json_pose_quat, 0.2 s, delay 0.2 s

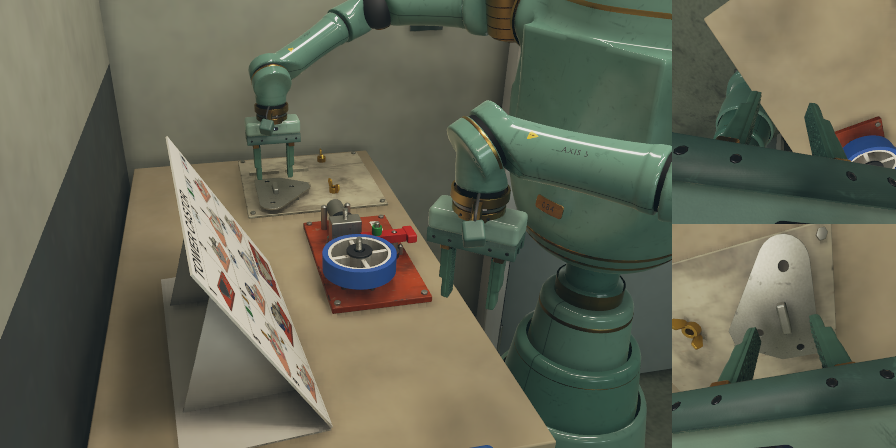R 433 -506 57, 0 0 -100, 96 -30 0, 55. L 448 156 145, -1 0 -100, 54 -84 0, 49. Base. Camera 938 689 625, -42 -77 -47, -88 48 0
{"right": {"position": [0.433, -0.506, 0.057], "rotation": [0.002, 0.805, 0.594, -0.001], "gripper": 0.055}, "left": {"position": [0.448, 0.156, 0.145], "rotation": [0.001, -0.959, -0.282, 0.003], "gripper": 0.049}, "base": [0.000, 0.000, 0.000]}

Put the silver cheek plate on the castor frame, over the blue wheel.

{"right": {"position": [0.434, -0.506, 0.037], "rotation": [0.001, 0.805, 0.593, -0.007], "gripper": 0.030}}
